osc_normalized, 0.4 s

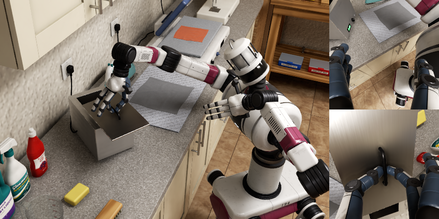R 751 -133 244, 25 15 -96, 95 17 27, 1, tips 0 -9 144, 23 79 145, 0 9 146, -23 80 144. L 359 37 262, 19 -76 -62, -98 -17 -9, 126, tips 0 76 145, 23 -74 147, 0 -74 147, -23 -74 147. Camera 1127 1151 1236, -34 -73 -60, -92 40 3

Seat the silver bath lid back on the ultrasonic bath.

[0.103, -0.561, 0.001, -0.003, -0.009, 0.016, 1.00, 0.000, 0.000, 0.000, 0.000, 0.000, 0.000, 0.000, 0.000, 0.000, 0.000, -0.010, 0.005, 0.000, 0.000, 0.000, 0.000, 0.000, 0.000, -1.00, 0.000, 0.000, 0.000, 0.000, 0.000, 0.000, 0.000, 0.000, 0.000, 0.000, 0.000, 0.000]
